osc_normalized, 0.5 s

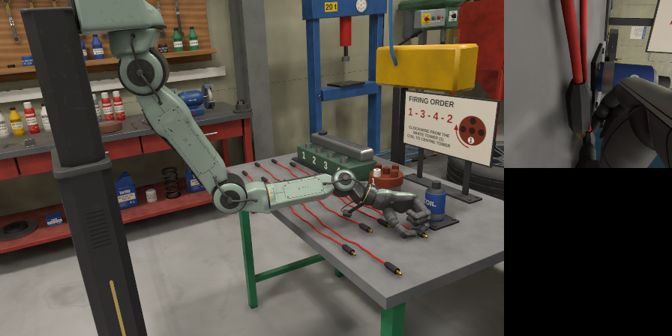R 690 -382 6, 1 -82 -57, 99 -6 10, 5, tips 21 38 129, 24 71 131, 8 52 90, -14 49 80. Base. Camera -150 -1023 575, 42 85 -32, 88 -47 -8

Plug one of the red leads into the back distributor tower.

[0.009, 0.008, 0.055, 0.012, -0.036, 0.000, 1.00, 0.020, 0.154, -0.086, 0.027, -0.131, -0.098, 0.000, 0.000, -0.048, 0.000, 0.004, -0.032, 0.000, 0.000, 0.000]
